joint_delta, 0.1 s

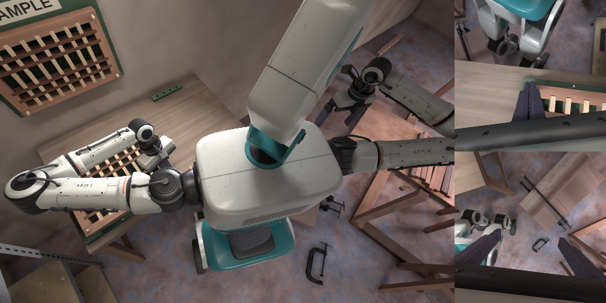R joints 46 117 -22 138 -58 93 -146, 224 -371 1037, 0 0 -100, 0 -100 0, 128. L joints 88 82 -103 140 98 -78 -85, 215 243 860, -26 -22 -94, -63 77 -1, 0. Torso joints 339. Base. Camera -162 194 1729, 45 -19 -87, -24 -97 9

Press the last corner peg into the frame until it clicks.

R497498509498504505502500 L501505504504504495501505 T498 B500500500
